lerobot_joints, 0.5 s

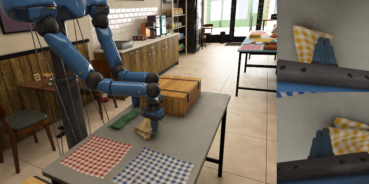R joints -13 32 56 0 -89 -76, 606 -91 869, 0 0 -100, -100 1 0, 2. L joints -18 18 80 0 -97 -73, 526 76 875, 1 0 -100, 100 -1 1, 2. Torso joints 762. Base. Camera 1058 -974 1451, -49 80 -34, 87 49 -7
{"right_j1.pos": -13.4, "right_j2.pos": 32.2, "right_j3.pos": 56.2, "right_j4.pos": 0.1, "right_j5.pos": -88.6, "right_j6.pos": -76.1, "right_grip.pos": 2, "left_j1.pos": -17.6, "left_j2.pos": 17.8, "left_j3.pos": 80.1, "left_j4.pos": -0.3, "left_j5.pos": -97.5, "left_j6.pos": -72.9, "left_grip.pos": 2, "t1.pos": 761.8, "forward.pos": 0.0, "left.pos": 0.0, "turn_left.pos": 0.0}

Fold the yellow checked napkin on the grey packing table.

{"right_j1.pos": -13.4, "right_j2.pos": 32.2, "right_j3.pos": 55.9, "right_j4.pos": 0.1, "right_j5.pos": -88.4, "right_j6.pos": -76.0, "right_grip.pos": 0, "left_j1.pos": -17.6, "left_j2.pos": 17.8, "left_j3.pos": 79.8, "left_j4.pos": -0.3, "left_j5.pos": -97.3, "left_j6.pos": -72.9, "left_grip.pos": 6, "t1.pos": 812.7, "forward.pos": -0.1, "left.pos": 0.1, "turn_left.pos": 0.0}
